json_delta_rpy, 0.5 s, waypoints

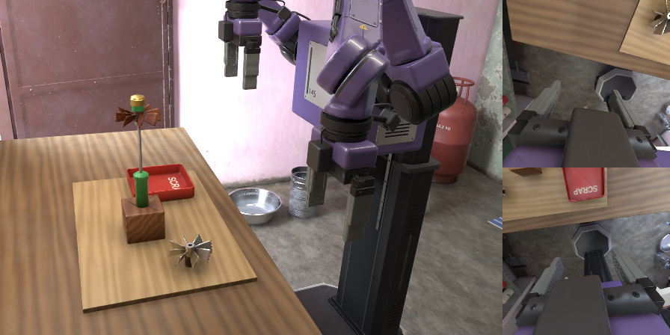R 358 16 261, 0 0 -100, 0 -100 0, 94. L 382 446 168, 0 0 -100, 0 -100 0, 94. Base. Camera 757 968 521, -38 -83 -41, -92 40 5

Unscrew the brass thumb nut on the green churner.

{"right": {"position": {"x": 0.4, "y": -0.8, "z": -0.4}}, "left": {"position": {"x": 1.2, "y": -1.5, "z": 0.3}}, "base": {"forward": 38.8, "left": -1.7, "turn_left": -5.2}}
